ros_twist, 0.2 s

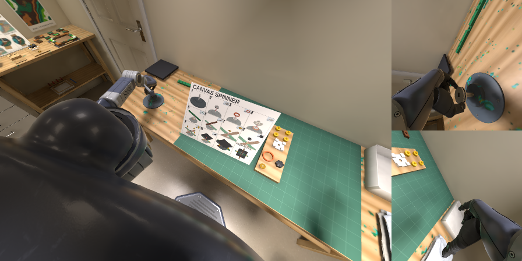R 482 -437 273, 8 -41 -91, 98 18 0, 72, tips 15 -12 123, 15 105 124, 6 44 75, -10 40 66, -21 39 60. L 488 672 94, 1 43 -90, -100 1 0, 24, tips 14 -19 124, 15 -72 126, 6 -45 65, -10 -42 58, -22 -41 53. Base. Head 34 57. Camera 90 40 678, 45 30 -84, 56 -83 0

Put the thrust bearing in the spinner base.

right_twist: {linear: {x: 0.000, y: 0.000, z: 0.000}, angular: {x: 0.00, y: 0.00, z: 0.00}}
right_gripper: {position: 0.072}
right_thumb: {thumb_x: 0.000, thumb_y: 0.000, thumb_z: 0.000}
right_index: {index_x: 0.000, index_y: 0.000, index_z: 0.000}
right_middle: {middle_x: 0.000, middle_y: 0.000, middle_z: 0.000}
right_ring: {ring_x: 0.000, ring_y: 0.000, ring_z: 0.000}
right_little: {little_x: 0.000, little_y: 0.000, little_z: 0.000}
left_twist: {linear: {x: 0.001, y: 0.000, z: -0.033}, angular: {x: 0.00, y: 0.00, z: 0.00}}
left_gripper: {position: 0.010}
left_thumb: {thumb_x: 0.000, thumb_y: 0.000, thumb_z: 0.000}
left_index: {index_x: 0.000, index_y: 0.000, index_z: 0.000}
left_middle: {middle_x: 0.000, middle_y: 0.000, middle_z: 0.000}
left_ring: {ring_x: 0.000, ring_y: 0.000, ring_z: 0.000}
left_little: {little_x: 0.000, little_y: 0.000, little_z: 0.000}
cmd_vel: {linear: {x: 0.000, y: 0.000}, angular: {z: 0.00}}
head: {pan: 0.00, tilt: 0.00}
